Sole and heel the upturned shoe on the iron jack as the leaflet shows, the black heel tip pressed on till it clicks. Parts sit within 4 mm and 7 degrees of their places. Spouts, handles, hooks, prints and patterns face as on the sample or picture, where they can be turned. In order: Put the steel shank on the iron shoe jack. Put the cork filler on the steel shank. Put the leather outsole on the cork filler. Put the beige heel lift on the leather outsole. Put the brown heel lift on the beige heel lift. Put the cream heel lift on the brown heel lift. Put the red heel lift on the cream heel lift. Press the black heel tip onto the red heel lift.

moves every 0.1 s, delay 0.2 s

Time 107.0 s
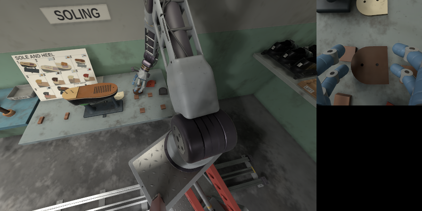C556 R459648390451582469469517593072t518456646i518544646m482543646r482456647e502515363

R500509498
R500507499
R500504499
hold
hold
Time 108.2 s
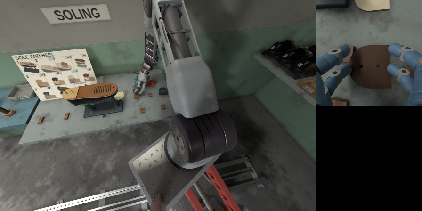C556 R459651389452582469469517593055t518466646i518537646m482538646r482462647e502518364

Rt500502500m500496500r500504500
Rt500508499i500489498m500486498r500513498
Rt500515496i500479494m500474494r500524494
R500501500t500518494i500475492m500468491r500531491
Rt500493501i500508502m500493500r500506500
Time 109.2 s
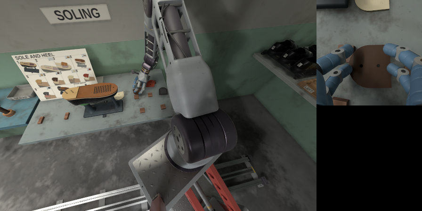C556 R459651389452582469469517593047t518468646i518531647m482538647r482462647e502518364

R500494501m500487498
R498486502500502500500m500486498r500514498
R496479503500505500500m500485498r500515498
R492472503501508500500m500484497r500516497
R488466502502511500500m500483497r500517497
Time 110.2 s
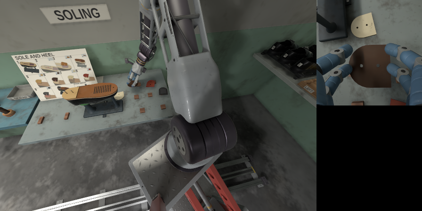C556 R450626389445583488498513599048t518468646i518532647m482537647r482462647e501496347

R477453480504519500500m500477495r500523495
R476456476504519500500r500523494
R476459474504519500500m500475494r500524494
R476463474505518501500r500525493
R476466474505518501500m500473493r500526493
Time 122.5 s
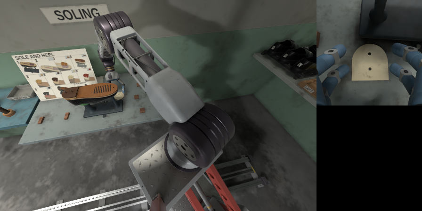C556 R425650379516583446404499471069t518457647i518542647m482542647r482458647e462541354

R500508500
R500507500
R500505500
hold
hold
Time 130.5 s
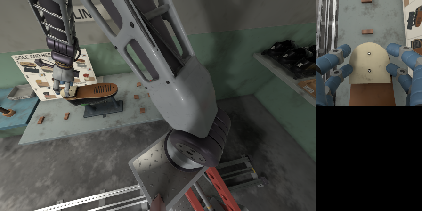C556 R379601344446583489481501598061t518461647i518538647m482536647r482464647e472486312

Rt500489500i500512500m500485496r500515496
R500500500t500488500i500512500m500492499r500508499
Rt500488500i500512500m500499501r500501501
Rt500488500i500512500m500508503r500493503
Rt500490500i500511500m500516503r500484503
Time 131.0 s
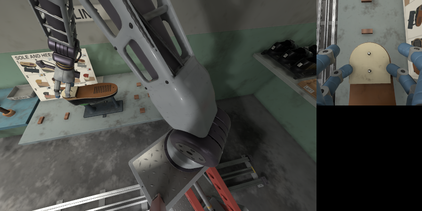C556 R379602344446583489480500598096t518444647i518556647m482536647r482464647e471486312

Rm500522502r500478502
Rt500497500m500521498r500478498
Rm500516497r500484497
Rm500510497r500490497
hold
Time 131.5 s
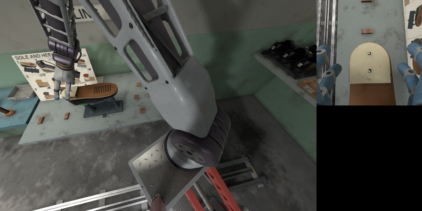C556 R379602344446583489480500598118t518433647i518567647m482561649r482438649e471486312

hold
R500495500
R501488501
R503481504501503501500
R505477508501507501500t500503500i500499500m500499500r500501500
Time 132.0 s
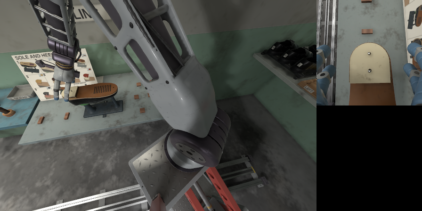C556 R380600345446583489480500598118t518433647i518567647m482566647r482434647e472485311

R509474511502512502500t500506500i500496500m500496500r500504500
R514473515503515503500t500509500i500492500m500492500r500508500
R520474518504518504500t500510500i500490500m500490500r500510500
R525477520504519503500t500508500i500489500m500489500r500511500
R529483520505519502500t500506500i500489500m500489500r500511500
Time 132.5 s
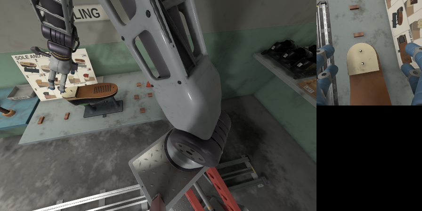C556 R385587351442581504501496600102t518442647i518560647m482559647r482441647e482477306

R532489521505520502500t500504500i500489500m500489500r500511500
R534496522505520502500t500505500i500489500m500489500r500511500
R536501522505520501500t500506500i500491500m500496500r500504500
R538508523505520500500t500508500i500496500m500496500r500504500
R539513523506520500500t500508500i500497500m500496500r500504500
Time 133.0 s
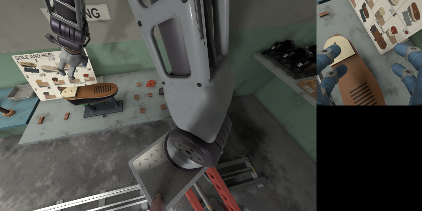C556 R401582363445578530535489593077t518451647i518544647m482544647r482456647e493471300

R540518525505520500500t500501500i500492499m500491499r500509499
R541521525505520500500t500497500i500499500m500499500r500501500
R542526525505520500500t500499500m500500499r500500499
R541528524505520499500t500504500i500503500m500502500r500498500
R541531525504521499500t500508500i500490499m500489499r500511499
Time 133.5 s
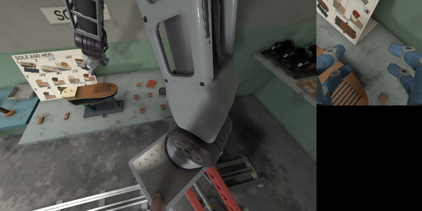C556 R422590376459574554565481574069t518455647i518539647m482540647r482460647e494471303

R541531525503521500500t500501500i500500499m500501500r500499500
R540533524503520500500t500501500i500501500m500501500r500499500
R540533523504520500500t500499500m500506501r500494501
R540535521504521500500m500503500r500497500
R541535520504521501500
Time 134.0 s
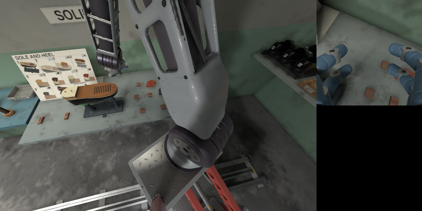C556 R443606388482570569586478546064t518459647i518539646m482539646r482461646e487478314

R541536519504520501500i500501500
R541536518504520501500
R541537517504520502500
R541537515504520502500
R539536512504519501500
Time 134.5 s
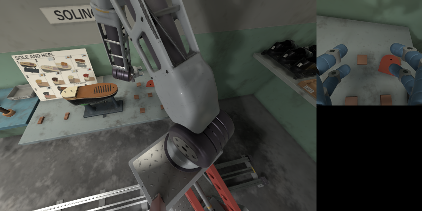C556 R465624398506565576597478511065t518459647i518540646m482541646r482459646e479492330

R535533510504517501500
R526529510503512501500
R518526511502507501500
R510520510
R506514508
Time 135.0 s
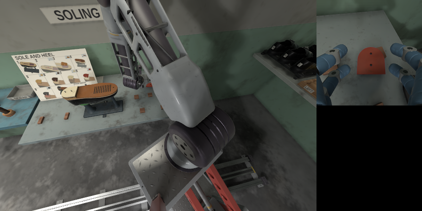C556 R481639404523561576597480486065t518459647i518540646m482541646r482459646e475508344

R502507503
R500502501
hold
hold
hold
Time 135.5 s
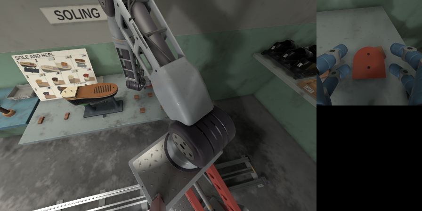C556 R483643405524561576597480485065t518459647i518540646m482541646r482459646e475511347

R500502504
R501505507501499499500
R502510507
R503513504501499500500
R502512502
R502510501
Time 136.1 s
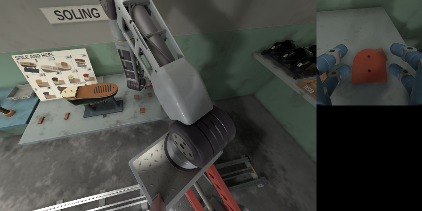C556 R483647408523560577597480486065t518459647i518540646m482541646r482459646e475515350

R501508501
R501507501
R501504500
hold
hold
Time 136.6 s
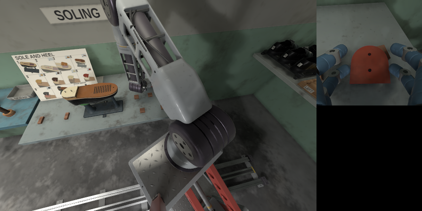C556 R484650408523560577597480486065t518459647i518540646m482541646r482459646e475519352

Rt500502500i500498500m500498500r500502500
Rt500505500i500495500m500495500r500505500
Rt500509500i500491500m500491500r500509500
Rt500505500i500495500m500494500r500506500
Rt500505500i500495500m500501500r500505500
Rt500504500i500496500r500505500
Rr500505500
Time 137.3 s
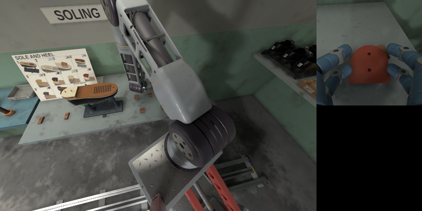C556 R484650408523560577597480486051t518466647i518534647m482537647r482464647e475519352

Rr500505500
Rt500503499i500497499m500496499
Rt500510497i500487497m500485498r500513497
Rt500517495i500477493m500474495r500524493
Rt500518494i500474491m500470492r500529490
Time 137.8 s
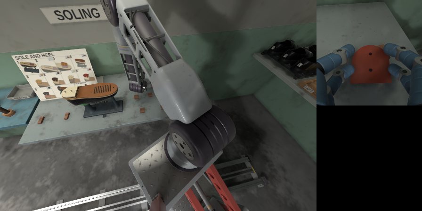C556 R484650408523560577597480486038t518473646i518527646m482537646r482468647e475519352

Rt500491503i500510503m500491501r500503500
Rt500485504m500489500r500504500
Rm500488500r500505500
Rm500487499
Ri500503500m500486498r500507499
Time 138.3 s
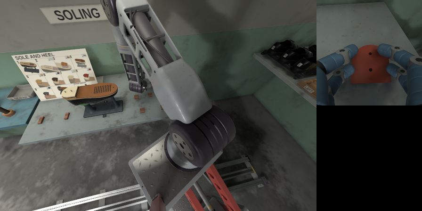C556 R484650408523560577597480486039t518472646i518526647m482536647r482467647e475519352

Rm500486498r500508499
R499499500m500485498r500509499
R498494500m500484497r500510498
R495486500500498500500m500484497r500512498
R491478500500495500500m500484496r500514497
R486472499500492501500m500483496r500515497
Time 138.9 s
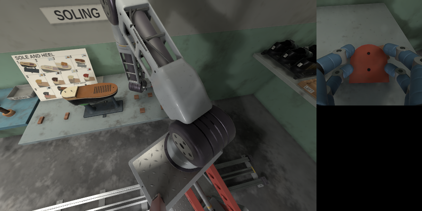C556 R483648408523560577597480487043t518471646i518529647m482533648r482464648e475516351

R482468497499488502500r500516496
R479466495498484503500m500482495r500518496
R477464493497482504500r500519495
R476465491496481505500m500481495r500520495
R476467489495481506500m500480495r500521495
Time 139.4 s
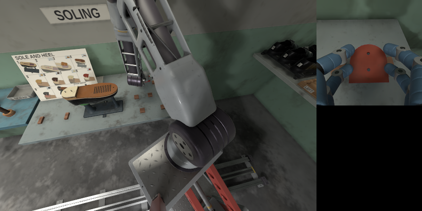C556 R473632406503562578598484509043t518471646i518529647m482533648r482464648e482500342

R476471487495481506500m500480494r500522494
R475473485495481505500m500479494r500524494
R473475485495481504500m500478493r500525493
R472477485496481504500m500477493r500525493
R470478486496480504500r500526493
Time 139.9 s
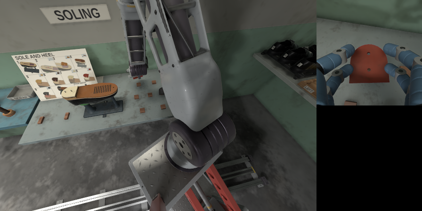C556 R459617399472567569591494542043t518471646i518529647m482534647r482465647e492485331

R467479486497480503500m500476492r500527492
R465479486498480502500m500475492r500528492
R463481485500480502500m500474492r500529491
R462481485500480502500m500473492r500530491
R460483483501479502500m500472491r500531490
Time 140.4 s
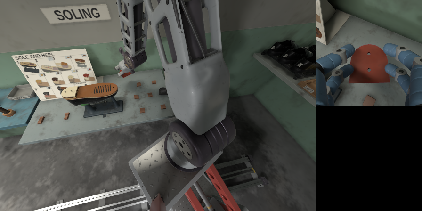C556 R442607392448568552571500570043t518471646i518529647m482534647r482465647e496479323

R460483481501479501500r500532490
R460485479501480501500m500471490r500533489
R461485476501480501500m500470490r500534489
R462487474501479502500m500469490r500535488
R464488471501479501500m500468489r500536488
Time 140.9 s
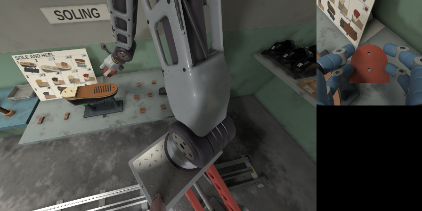C556 R421599381432566532543500590043t518471646i518529647m482534647r482465647e494478319

R465490469501480501500
R467490466501480500500m500467489r500537487
R470492465500480500500m500466488r500538486
R473494464499480499500m500465488r500539486
R478496465499482499500m500464487r500540485
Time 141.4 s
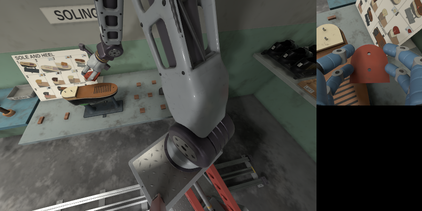C556 R404593364425565508509499600043t518471646i518529647m482534647r482465647e490478316

R483497470500484499500r500541485
R487498474500487499500m500463486
R490500481499490499500m500462486r500542484
R494501485499493499500m500461485
R497502492500496499500
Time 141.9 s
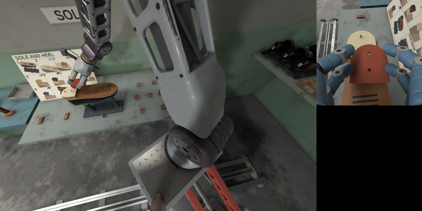C556 R395592349427567488483500599043t518471646i518529647m482534647r482465647e486479314

R499500496500498500500m500460485
hold
R500500500m500459484
hold
hold
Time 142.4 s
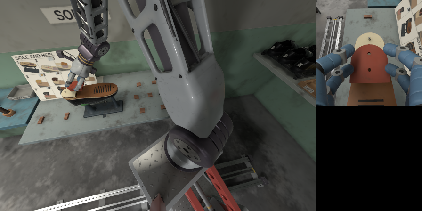C556 R394592347427567485480500598043t518471646i518529647m482534647r482465647e485479314

hold
R495500499
R488500498500500499500
R479501496500500498500
R474502495501500497500
R474505495501501497500
R478507496501501497500
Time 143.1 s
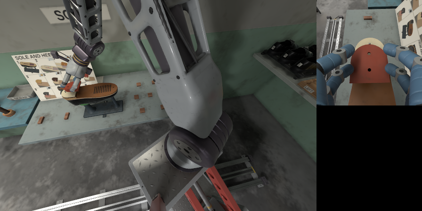C556 R387593346429569485480501598043t518471646i518529647m482534647r482465647e481481313

R486509498
R493508499
R499508500
R500506500
R500505500
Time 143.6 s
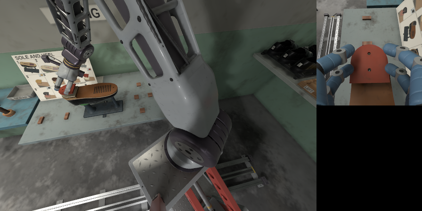C556 R381597345431571486480500598043t518471646i518529647m482534647r482465647e476484313

R500505500
hold
hold
hold
R500502500t500496500i500503500m500462485r500539485
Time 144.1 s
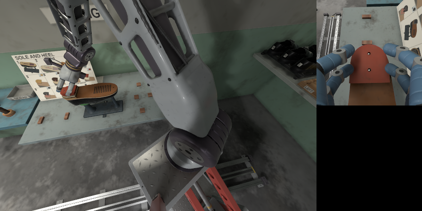C556 R381599345431571486481500598043t518471646i518529647m482534647r482465647e475485314

R500504500t500493500i500507500m500465487r500536487
Rt500490501i500510500m500468489r500532489
Rt500489500i500512500m500473490r500528490
Rt500489500i500512500m500478492r500523492
Rt500489500i500512500m500483495r500518495
Rt500489500i500512500m500489497r500512497
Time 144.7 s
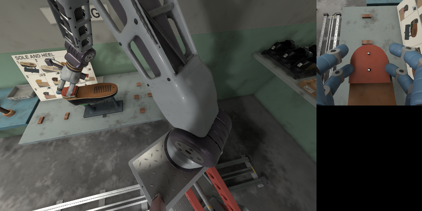C556 R381600345431571486480500598069t518457647i518542647m482534647r482465647e475485315

Rt500489500i500512500m500496500r500505500
Rt500489500i500512500m500504502r500497502
Rt500488500i500512500m500513503r500488503
Rt500491500m500521503r500481503
Rm500524499r500476499
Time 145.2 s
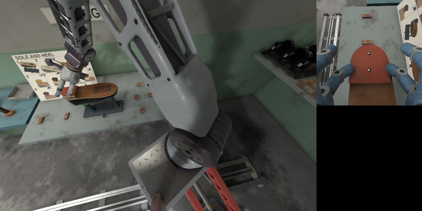C556 R381600345431571486481500598104t518440647i518560647m482538648r482462648e475485315

Rm500519498r500481498
R500499500m500512497r500487497
R500495500
R500490500
R500488500
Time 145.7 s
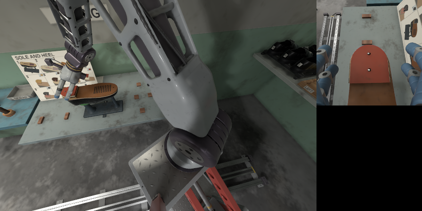C556 R381599345431571486481500598114t518435647i518564647m482564647r482436647e475485314

R500489500
R500493500
hold
hold
B500499500
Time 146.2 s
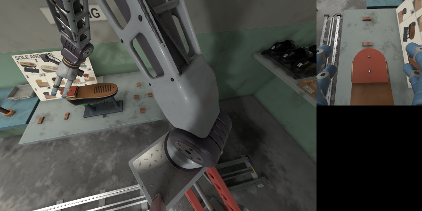C556 R381595345431571486481500598114t518435647i518564647m482565647r482435647e477483313

B497493500
R500500500 B491481500
B484467500
B479454501
B475446501
B473441501
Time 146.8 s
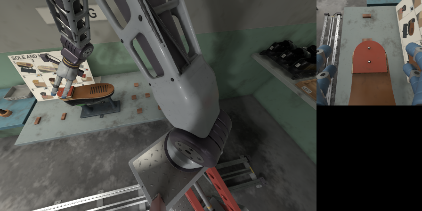C556 R381595345431571486481500598114t518435647i518564647m482565647r482435647e480483313

B472441500
B473443501
B476449501
B481458501
B486470500
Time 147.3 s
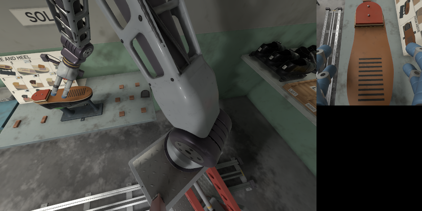C556 R381595345431571486480500598114t518435647i518564647m482565647r482435647e479483313

B492483500
hold
hold
hold
hold
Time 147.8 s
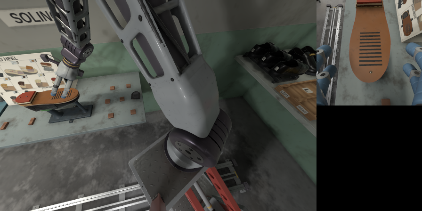C556 R381595345431571486480500598114t518435647i518564647m482565647r482435647e477483313

hold
R504502502500502500500t500503500i500499500m500498500r500501500
R508503503499504500500t500506500i500496500m500495500r500505500
R515506506498506501500t500509500i500493500m500492500r500508500
R520508508498508501500t500510500i500490500m500490500r500510500
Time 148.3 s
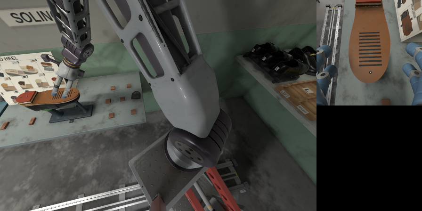C556 R382596345431571488483501599110t518437647i518563647m482563647r482437647e477483313

R527510510498512501500t500508500i500489500m500489500r500511500
R532510511497515501500t500506500i500489500m500488500r500511500
R538511512497517501500t500504500i500489500m500488500r500512500
R541511512497518500500t500505500i500489500m500489500r500511500
R542509510498519499500t500506500i500496500m500495500r500505500
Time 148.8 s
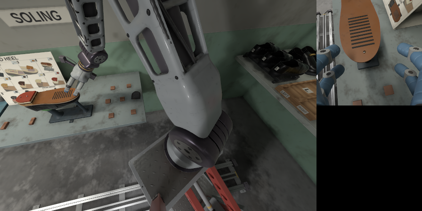C556 R396600351428569500505505600083t518449647i518548647m482547647r482452647e483480314

R540509510498520499500t500508500i500496500m500496500r500505500
R538508508499520499500t500504500i500500499m500499500r500501500
R537507508499520499500i500490499m500490499r500510499
R535506508499520499500i500499500m500499500r500501500
R534507509499520499500t500504500i500499500
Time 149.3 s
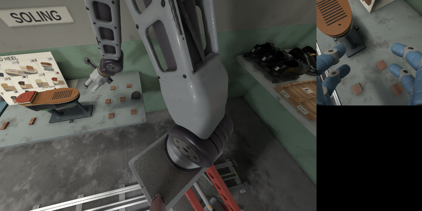C556 R417604356432570522538508592068t518457647i518541646m482539646r482460647e490476312

R532508508499520499500
R531509509499520499500
R529510509499520498500
R528511510499520498500
R526512510499520498500
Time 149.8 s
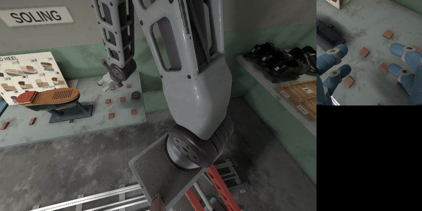C556 R433609361445572542567508574063t518460647i518539646m482540647r482461647e491475311

R526514511499520498500
R524516511499520497500
R523518511500520497500
R521520511500520497500
R520523511500520497500
